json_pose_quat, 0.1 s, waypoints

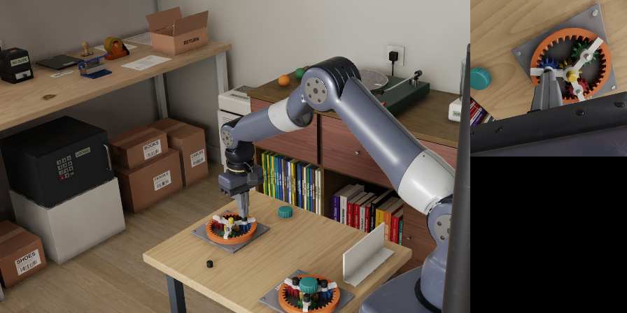R 637 133 853, 0 0 -100, -11 99 0, 0. Base. Camera -570 826 1670, 79 -44 -43, -52 -85 -7
{"arm": {"position": [0.637, 0.133, 0.853], "rotation": [0.002, -0.054, 0.999, 0.001], "gripper": 0.000}, "base": [0.000, 0.000, 0.000]}

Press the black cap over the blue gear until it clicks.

{"arm": {"position": [0.637, 0.132, 0.846], "rotation": [-0.001, -0.051, 0.999, 0.002]}, "base": [0.000, 0.000, 0.001]}
